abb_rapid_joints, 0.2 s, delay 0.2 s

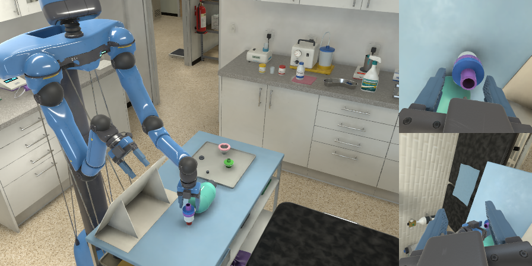R joints 1 17 141 1 -108 60, 545 -218 407, 77 0 -64, -56 -50 -67, 64. L joints -23 44 47 0 -91 -45, 624 -20 108, -1 0 -100, -93 -37 1, 64. Torso joints 791. Base. Camera 1344 -976 1222, -48 70 -52, 83 55 -2
T_ROB_R: MoveAbsJ [0.6,17.1,141.3,0.7,-108.3,60.0], vmax, fine, tool0;
T_ROB_R: g_MoveTo 64.3;
T_ROB_L: MoveAbsJ [-23.3,43.6,46.5,0.3,-90.7,-44.9], vmax, fine, tool0;
T_ROB_L: g_MoveTo 64.2;
Set_torso [790.8];
Set_base [0.0,0.0,0.0];

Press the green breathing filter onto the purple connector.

T_ROB_R: MoveAbsJ [0.6,17.1,141.2,0.7,-108.2,60.0], vmax, fine, tool0;
T_ROB_L: MoveAbsJ [-16.4,42.3,55.0,0.1,-103.1,-44.8], vmax, fine, tool0;
T_ROB_L: g_MoveTo 42.2;
Set_base [0.0,-0.1,0.0];
